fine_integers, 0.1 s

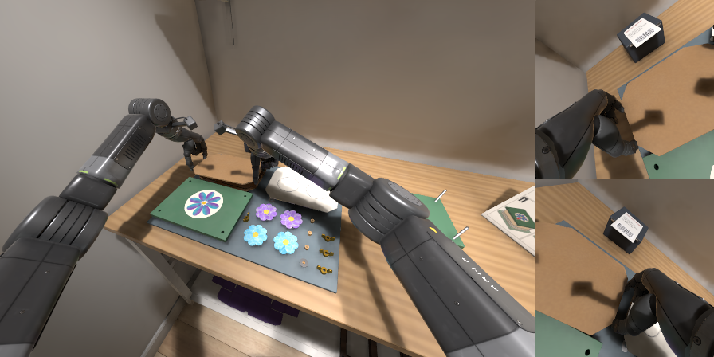R 644 28 56, -8 9 -99, 95 -30 -10, 40, tips 14 9 124, 14 84 125, 6 44 74, -10 40 66, -22 39 60. L 713 252 57, -12 -3 -99, -95 30 11, 40, tips 14 -9 124, 14 -85 125, 6 -43 75, -9 -41 66, -22 -39 60. Base. Head 0 30. Camera 184 2 432, 76 0 -65, 0 -100 0
64403,2840,5616,-24396,-17835,139,4024,1360,870,12412,1435,8432,12521,611,4355,7415,-1022,4011,6627,-2161,3901,5954,71275,25159,5682,17887,-24384,-717,3991,1426,-910,12436,1382,-8458,12530,619,-4345,7452,-947,-4052,6617,-2161,-3920,5976,0,0,0,12,5165

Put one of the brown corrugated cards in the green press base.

64346,2818,8881,-24855,-18225,-654,3980,2440,958,12417,1533,8377,12532,612,4361,7411,-1031,4016,6645,-2051,3883,5965,71133,24220,8916,18131,-24790,311,3951,2284,-913,12443,1582,-8358,12530,619,-4419,7377,-947,-4054,6651,-2145,-3919,6006,-5,0,2,10,5166
